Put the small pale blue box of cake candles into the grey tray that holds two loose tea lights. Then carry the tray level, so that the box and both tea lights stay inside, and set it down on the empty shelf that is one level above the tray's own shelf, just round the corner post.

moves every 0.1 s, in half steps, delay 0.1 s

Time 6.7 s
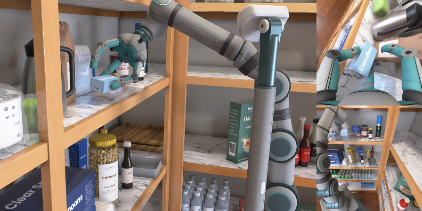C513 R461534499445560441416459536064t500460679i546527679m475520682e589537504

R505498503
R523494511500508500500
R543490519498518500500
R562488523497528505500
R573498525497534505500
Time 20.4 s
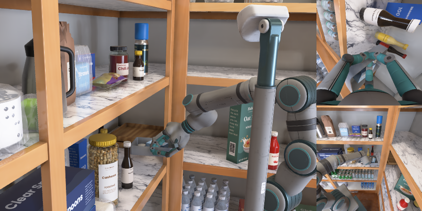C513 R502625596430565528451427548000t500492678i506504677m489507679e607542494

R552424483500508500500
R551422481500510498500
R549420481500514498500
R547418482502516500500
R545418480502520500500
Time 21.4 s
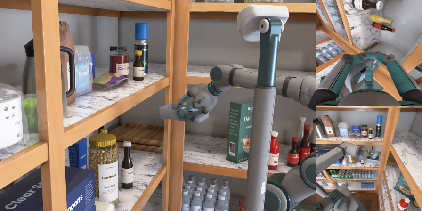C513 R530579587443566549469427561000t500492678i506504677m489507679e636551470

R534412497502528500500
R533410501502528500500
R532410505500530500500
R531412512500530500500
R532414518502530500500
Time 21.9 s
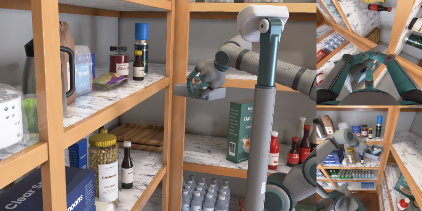C513 R539557587456566562486427567000t500492678i505504677m489507679e640551473

R533422532502530500500
R535432548502528500500
R538448561502526498500
R540460571502524498500
R537472578502522500500
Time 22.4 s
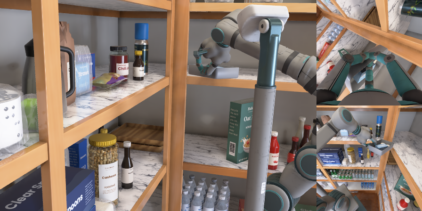C513 R550537598475566571504428569000t500492678i506504677m489507679e629544478

R536480582502520500500
R537488586504518499500
R537494586504516499500
R535498587502514498500
R533502587502512498500
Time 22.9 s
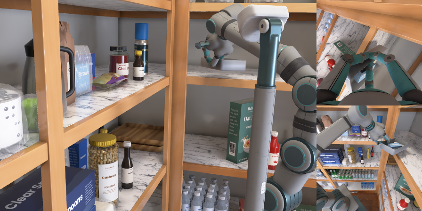C513 R561532621488566574517428567000t500492678i506504677m489507679e612539486

R532506589504512499500
R534506589504512499500
R531510587502512498500
R531512585503510497500
R527512578504508499500
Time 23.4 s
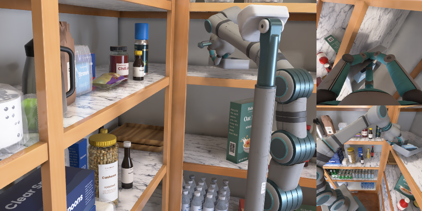C513 R571534648497566575525428565000t500492678i505504677m489507679e599537506

R525510566502508500500
R517516552
R512522534503504497500
R508526517
R503528505502500500500
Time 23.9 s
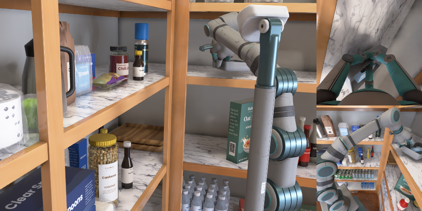C513 R576538663501566575528428563000t500492678i505504677m489507679e596538515

R500522500
R498516498
hold
hold
R500500500500500498500
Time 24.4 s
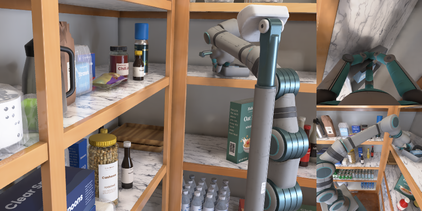C513 R576544663501565576528427562000t500492678i505504677m489507679e597538512

hold
Rt500525482i471482473m534480471
R502498500500500500500t500509491i487491486m518489484
R502496500t500475501i520510500m486508498
R500494500t500453502i540523503m469518501
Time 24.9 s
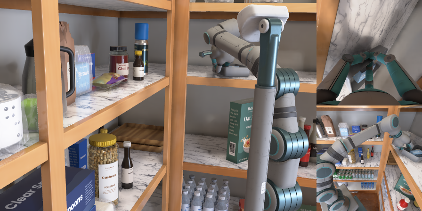C513 R576544663501565576528427563000t500491678i506504677m488506678e597538513

Rt500454503m460525502
R500494500t500469500i532519503
R498496500t500476501m484510500
R498480498t500478501m495503500
R494464491t500479501
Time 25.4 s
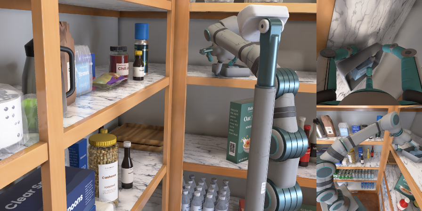C513 R577540663501565576528427562093t500447677i550529679m449530679e596538514

R488462462502502500500t500486500
R481462430506502501500t500500501
R479468414509500502500t500508501
R484478409508500500500t500510501
R490482406508500498500
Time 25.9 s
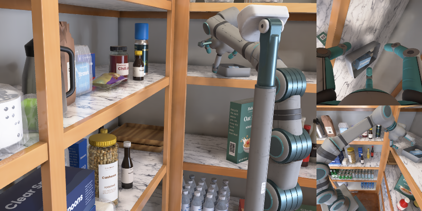C513 R573531650502562578529425559104t500434679i551530679m448530679e600537503

R491484404506500501500
R494488407506500501500
R498490415506498499500
R500494434
R501496457500500500500
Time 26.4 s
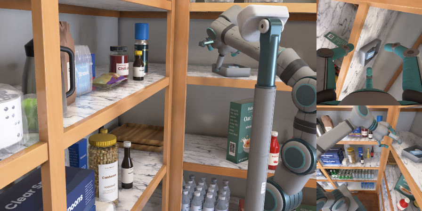C513 R571526622502555584528419552100t500440679i551530679m448530679e617541481

R500500480500500500500
hold
hold
R500498502
hold
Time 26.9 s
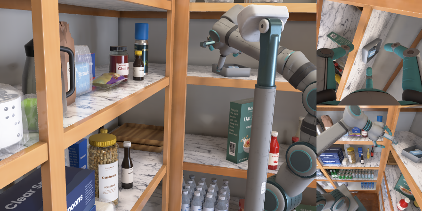C513 R571526618502555584528419552100t500440679i551530679m448530679e619542480

hold
hold
hold
hold
hold
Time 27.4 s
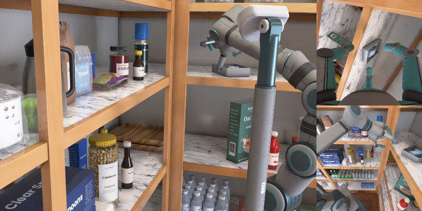C513 R571526618502555584528419552100t500440679i551530679m448530679e619542480

hold
hold
hold
hold
hold
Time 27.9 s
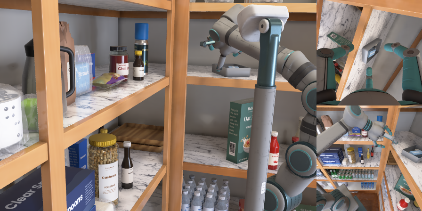C513 R571526618502555584528419552100t500440679i551530679m448530679e619542480

done
